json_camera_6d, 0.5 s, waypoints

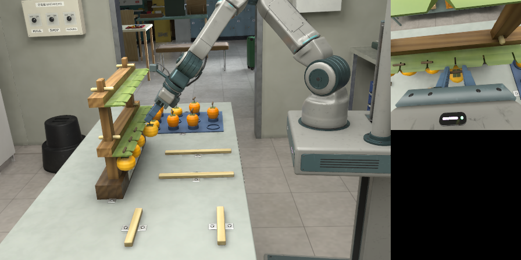R -155 -45 1304, -61 73 31, 4 -36 93, 30. Base. Camera 581, -5 -93 -36
{"arm": {"position": [-0.155, -0.045, 1.304], "rotation": [-0.792, -0.580, -0.189, 0.044, -0.364, 0.930], "gripper": 0.030}, "base": [0.000, 0.000, 0.000]}

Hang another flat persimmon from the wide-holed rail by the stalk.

{"arm": {"position": [-0.185, -0.043, 1.306], "rotation": [-0.788, -0.584, -0.194, 0.036, -0.359, 0.933], "gripper": 0.030}, "base": [0.000, 0.000, 0.000]}
